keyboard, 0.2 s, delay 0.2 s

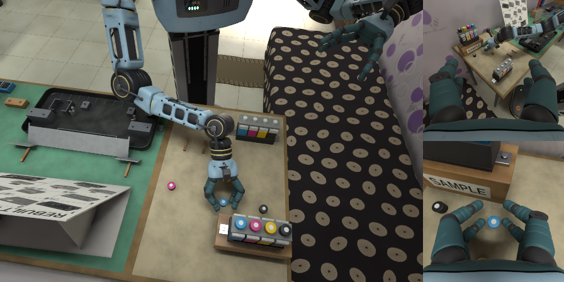R 57 647 179, 9 66 -75, -99 0 -12, 31, tips 19 -24 131, 19 23 130, -19 23 131, -19 -23 130. L 358 388 489, -73 41 -55, -61 -1 79, 112, tips 19 66 131, 19 -66 131, -19 -66 131, -19 66 131. Base. Camera 679, 3 86 51, 100 -3 0

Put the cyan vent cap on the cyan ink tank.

R> x7 thumb 0 6 -1 index 0 -5 0 middle 0 -5 0 ring 0 4 0
